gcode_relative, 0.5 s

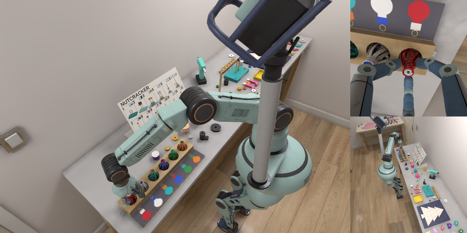R 307 562 84, 8 -6 -100, 38 93 -3, 31, tips 0 -23 147, 21 11 147, -21 12 146. Base. Camera -166 748 970, 49 -53 -70, -77 -63 -6

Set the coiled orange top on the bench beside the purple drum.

G91 G1 X-0.5 Y-44.2 Z64.8 A0.0 B0.3 C-1.8 S31.6
